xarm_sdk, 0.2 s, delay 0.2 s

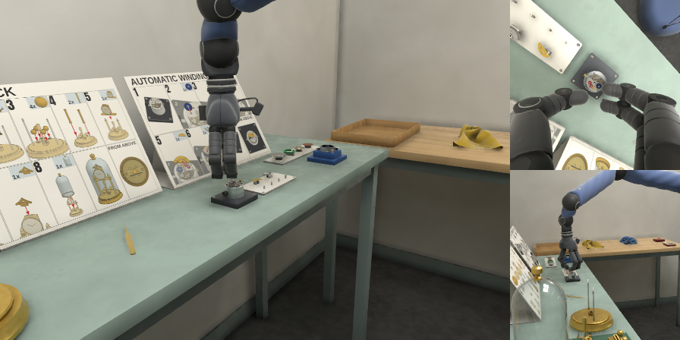R 893 -82 61, -4 1 -100, -71 70 3, 19, tips 0 -22 158, 15 20 160, -15 20 161. Base. Camera 256 434 314, 70 -66 -29, -69 -72 -2
arm.set_servo_cartesian([893.4, -81.5, 60.5, 178.3, -1.2, -134.4])
arm.set_gripper_position(105)
arm.move_thumb(0.0, -21.6, 158.5)
arm.move_index(15.2, 19.8, 160.4)
arm.move_middle(-15.2, 19.6, 160.7)
base.move(0.0, 0.0, 0.0)

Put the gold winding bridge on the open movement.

arm.set_servo_cartesian([913.7, -167.4, 51.0, 179.3, 0.0, -109.1])
arm.set_gripper_position(104)
arm.move_index(15.2, 19.9, 160.3)
arm.move_middle(-15.2, 19.7, 160.6)
